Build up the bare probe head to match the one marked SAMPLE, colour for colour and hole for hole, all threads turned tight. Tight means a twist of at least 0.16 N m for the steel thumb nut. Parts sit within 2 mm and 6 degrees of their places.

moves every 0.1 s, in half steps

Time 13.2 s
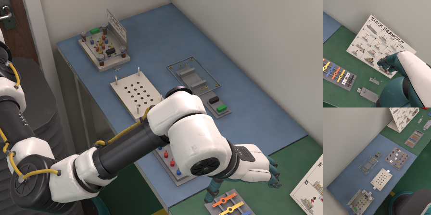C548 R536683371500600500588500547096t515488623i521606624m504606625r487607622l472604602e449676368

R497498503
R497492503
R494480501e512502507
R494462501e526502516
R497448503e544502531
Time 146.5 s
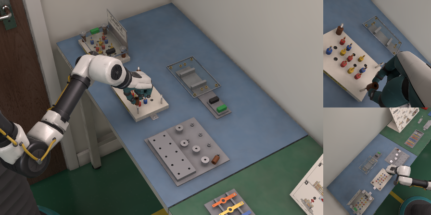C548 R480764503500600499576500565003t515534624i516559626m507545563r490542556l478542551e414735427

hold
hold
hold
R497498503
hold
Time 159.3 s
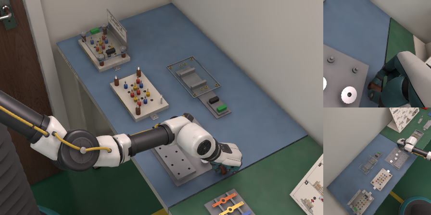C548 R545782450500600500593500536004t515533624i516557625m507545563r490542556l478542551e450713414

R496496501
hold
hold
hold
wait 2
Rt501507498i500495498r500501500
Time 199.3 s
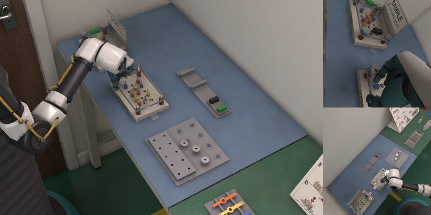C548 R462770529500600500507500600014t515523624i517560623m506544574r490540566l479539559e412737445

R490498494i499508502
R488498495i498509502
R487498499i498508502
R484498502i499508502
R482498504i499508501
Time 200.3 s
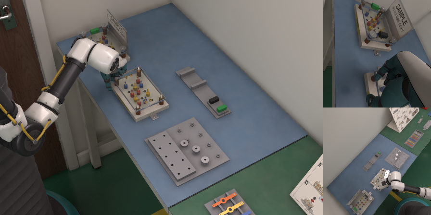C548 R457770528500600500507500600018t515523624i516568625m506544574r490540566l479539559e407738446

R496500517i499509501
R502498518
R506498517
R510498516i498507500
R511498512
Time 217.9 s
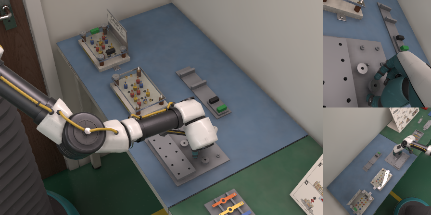C548 R526780466500600500516500599016t515525625i515569625m506544574r490540566l479539559e454703417

R498496500i500496500
Rt500505500i500495500
Rt500504500
Rt500504500i500498500
Rt500503499i500496499
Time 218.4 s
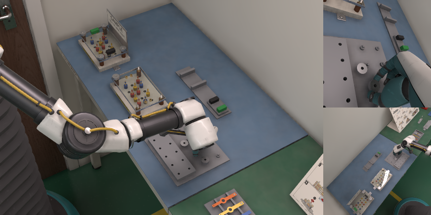C548 R526780466500600500515500599010t515530625i515566626m506544574r490540566l479539559e454703417

Rt501507498i501492498m500500498r500500498l500500498
Rt501510496i502488496m500500497r500500497
Rm500500497l501500497
R496488501t501511497i502488497m500500497r500500497
R498468500m500500497r500500497l501501497
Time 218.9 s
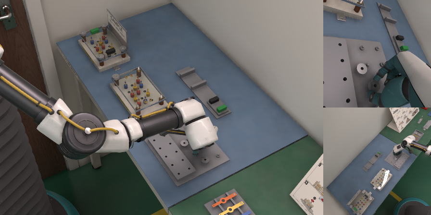C548 R526779466500600500515500599008t515531624i516564625m506544570r490540562l479539556e454703417

R495444505m500500497
R486422520500502500500m500500497r500500497l500500498
R471420542500506500500m500500497l500500498
R453448573500510500500t500512497m500500497r500501497l500500498
R439478599500512500500
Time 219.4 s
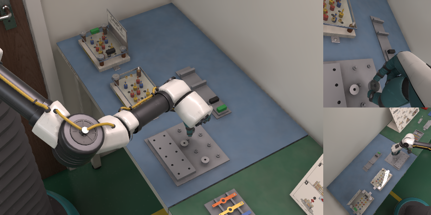C548 R522765473500600499519501598008t515531624i516564625m506544566r490540559l479540553e455695407

R436498610500514500500m500500497l500501498
R436498612500518500500r499501498
R436498610502518500500
R436496610502520500500
R436496610500520500500t501511497m500501499r500502499l500501499
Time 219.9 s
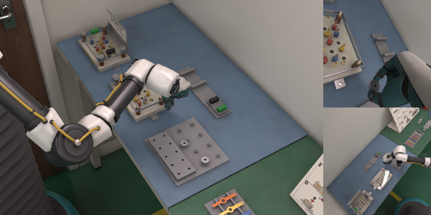C548 R505765503500600500534500594008t515531624i516564626m506544563r490542556l478541551e445714419

R436496610500520500500
R436496610500518498500
R437498607500518498500
R435498608500518500500
R437498605500516500500
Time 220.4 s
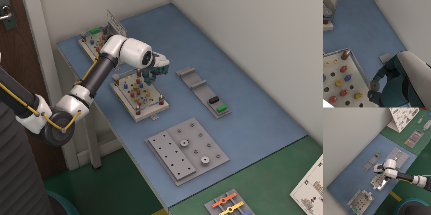C548 R491765527500600500547500588008t515531624i516564626m506545562r490543556l478542550e428731448

R438498605500514500500
R442500596500514498500
R454506575500510498500
R468510549500506498500
R485508522
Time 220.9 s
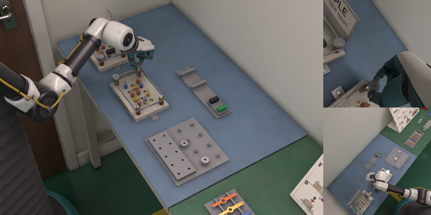C548 R479767547500600500556500583008t515531624i516564626m506545562r490543556l478542550e413732470

hold
hold
hold
hold
R498500500
R498504500
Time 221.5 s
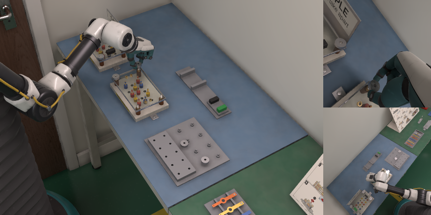C548 R479767548500600500556500583008t515531624i516564626m506545562r490543556l478542550e412732471

R498508499
R498510499
R498510499
hold
hold
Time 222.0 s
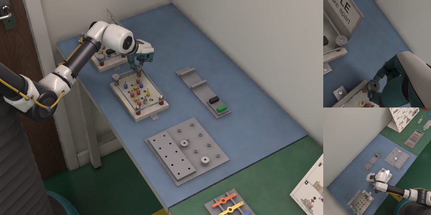C548 R479770548500600500556500583008t515531624i516564626m506545562r490543556l478542550e412732470

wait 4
R496494499
hold
hold
Rt501508498i501491497
Rt500503499i500497499
Rt500499500i500501500
Rt500497500i500503500
Rt500495500i500504500
Rt500493500i500506500m500499505r500498504l500498504
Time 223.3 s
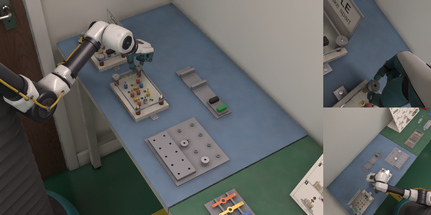C548 R479770548500600500556500583014t515528624i515569626m506545563r490543556l478542550e412732470

Ri500503500m500499506r500499504l500499503
Rm500500506r500498507l501498506
R498498499m500500506r500500504l501499502
R495498495m500500505r500500504l501498503
R492500492i500499500m500499504r500500502l501499503
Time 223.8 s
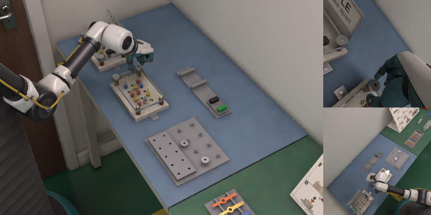C548 R479770548500600500556500583019t515523624i515571626m506544572r490541563l479539556e412732470

R491498490m500500502r500500502
R489498490m500500502r500500502l500500502
R489498488r500499501
R489498488r500499501l500501501
R490498486i500495499r500499501
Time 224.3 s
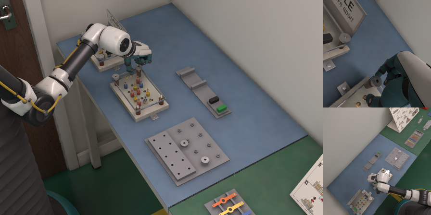C548 R477770546501600500556499583022t515523624i515577626m506544574r490540565l479539559e410733468

R497498486i500492499
R503498485i500489498
R505498485i501487498
R502500483i501485498
R498500482i502484498
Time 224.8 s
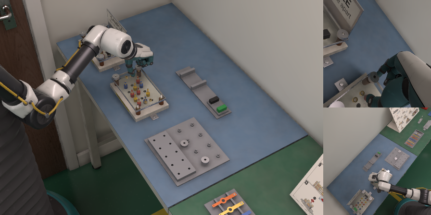C548 R478770544501600500556499583023t515523624i514578626m506544574r490540566l479539560e411734465

R494498483i502483497
R490498484i503483497
R485498487i503483497
R483498490
R485498495i501498500
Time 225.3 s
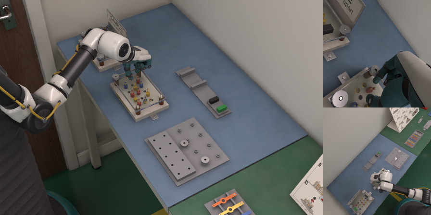C548 R477770540501600500556500583013t515523624i517559623m507544574r490540566l479539560e410735462

R487496499i499508502
R488498501i498511502
R488498501
R487498505i499507501
R486498510i500506501
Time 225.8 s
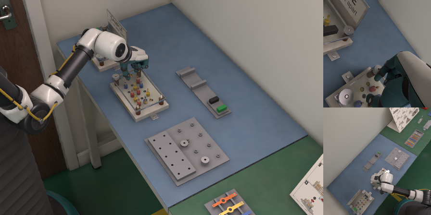C548 R475770540501600500556500583017t515523624i515566624m507544575r490540566l479539560e408735462

R487498513i500506501
R489498515i500507501
R491498514i500508501
R493498516
R497498515i499509502
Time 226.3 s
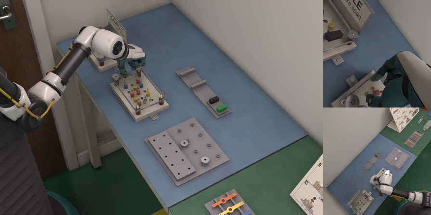C548 R472770542500600500556500583018t515523624i516568625m507544575r490540566l479539560e406735465

R504498516
R505498513i499509501
R511498512
R514498509i498510501
R518496506
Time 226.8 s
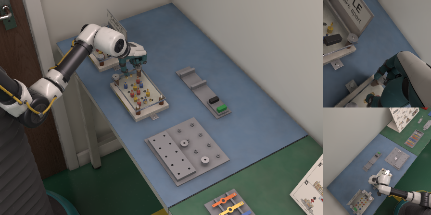C548 R473770545500600500555500583020t515523624i516571626m506544574r490540566l479539560e407734467

R516496500
R518496496i497505500
R517498492
R514496489i498496499
R509496488i499493499
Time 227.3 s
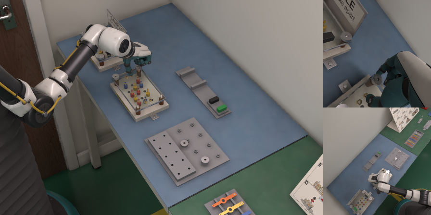C548 R477770545500600500555500583024t515523624i514581626m506544574r490540566l479539560e410734467

R507496488i499491499
R505496486i500489499
R501496485i501487499
R498498484i501486498
R494498485i502485498
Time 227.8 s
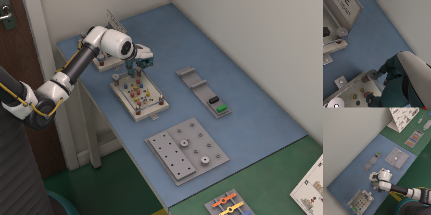C548 R479770542501600500556500583023t515523624i513578626m507544574r490540566l479539560e412734464

R489498486i502484497
R485496487i502485498
R481496490i502487498
R483496496i501493499
R485498499i500502501
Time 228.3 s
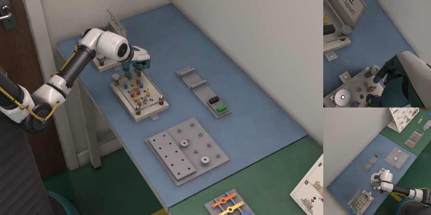C548 R476770540501600500556500583014t515523624i516561624m507544574r490540566l479539560e410735462

R488498503i499508502
R487498505i499509502
R487498507
R486498510i500506500
R488498511i500506500
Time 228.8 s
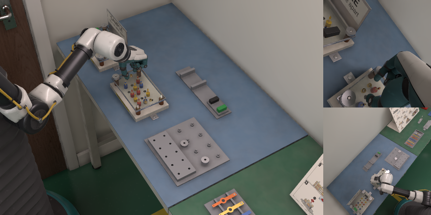C548 R473770540501600500556500583017t515523624i515566625m507544575r490540566l479539560e407735463

R489498515i500507501
R491498514i500507501
R495498515i499508501
R501498514
R506498515i499508501
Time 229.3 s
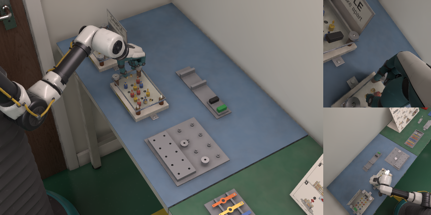C548 R472770543500600500556500583017t515523624i516567624m507544575r490540566l479539560e406735465

R509496512
R512496509i499509502
R516496507i498509501
R517498502i498508501
R518496498i497508501
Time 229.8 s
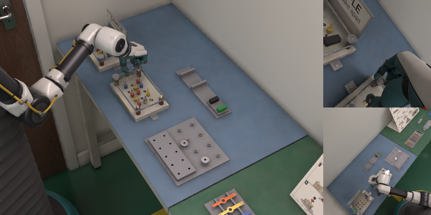C548 R473770546500600500555500583019t515523624i517571626m506544575r490540566l479539560e408734467

R521496493
R520496489i497504500
R516498488i497497499
R509498488i498493499
R505496486i499491499
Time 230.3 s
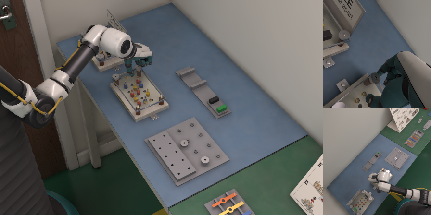C548 R478770544500600500555500583024t515523624i513580626m506544574r490540566l479539560e411734466

R501496485i501490499
R499496486i501488499
R496498484i501486498
R492498485i502485498
R489498486i502485498
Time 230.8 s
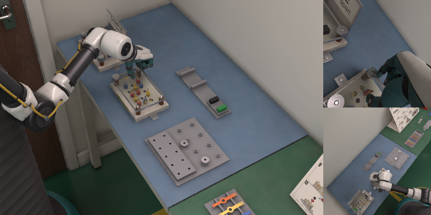C548 R479770541501600500556500583021t515523624i514575625m507544574r490540566l479539560e411734463

R485496489i502485498
R482496494i502488498
R482496500
R486498501i500505501
R486498503i499508502
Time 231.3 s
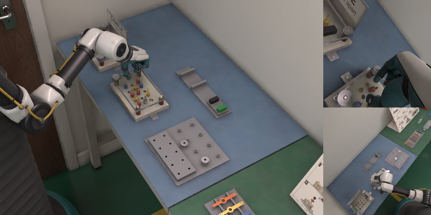C548 R475770540500600500556500583016t515523624i516564624m507544574r490540566l479539560e409735462

R489498505i499508502
R487498507i499506501
R488498511i500506501
R489498513i500506501
R489498515i500507501
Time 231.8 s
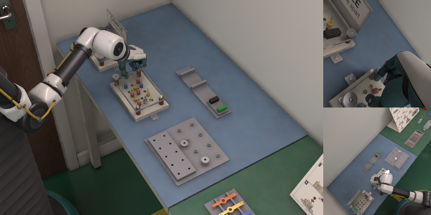C548 R473770541501600500556500583017t515523624i515567625m507544575r490540566l479539560e407735464

R493498516
R499498515i499508500
R503498514
R507496513i499509501
R511496512500500500500i499510501
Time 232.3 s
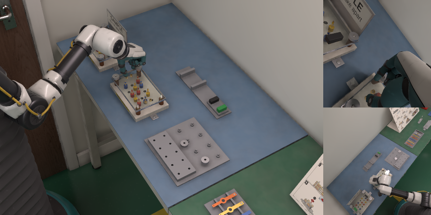C548 R472770544500600500556500583017t515523624i516567624m507544575r490540566l479539560e406735466

R514496509i498511502
R518496506i498511501
R518496500i497510501
R519496495
R520496491
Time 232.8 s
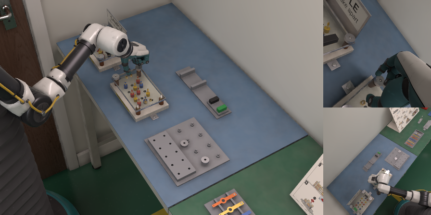C548 R475770545500600500555500583024t515523624i515580626m506544575r490540566l479539560e409734467

R516498488i497498500
R509496488i498494500
R505496488i499492500
R503496487i501490499
R501498485i501488499
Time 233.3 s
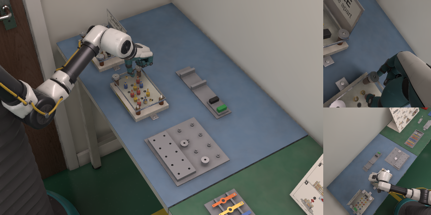C548 R478770543500600500556500583024t515523624i513580626m506544574r490540566l479539560e411734465

R498498484i501487499
R494496485i502485498
R489496486i502485498
R485498487i502485498
R482498492i502488498
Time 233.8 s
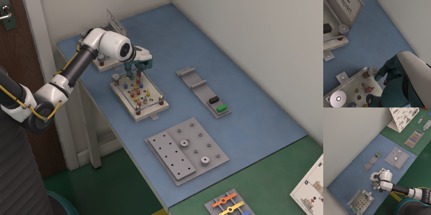C548 R478770540500600500556500583018t515523624i515567625m507544574r490540566l479539560e411735462

R483496498
R486496501i500504501
R488498503i499507501
R489498505i499508501
R487498505
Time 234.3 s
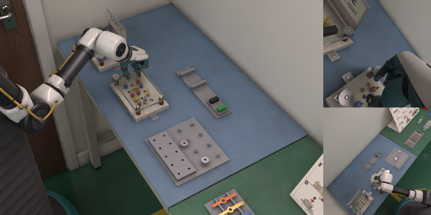C548 R474770540500600500556500583017t515523624i515566624m507544575r490540566l479539560e409735462

R486496510i500505501
R488498511i500505501
R491498514i500505501
R493498514i500506501
R495498515i500507501
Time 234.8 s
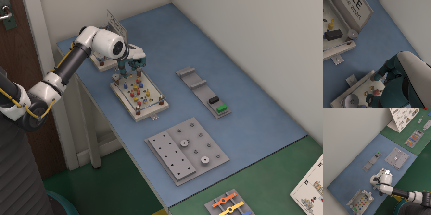C548 R472770542500600500556500583017t515523624i516567625m507544575r490540566l479539560e406735464

R502498516
R504498516i499508501
R509496512i498509502
R512496509i498510502
R516496507
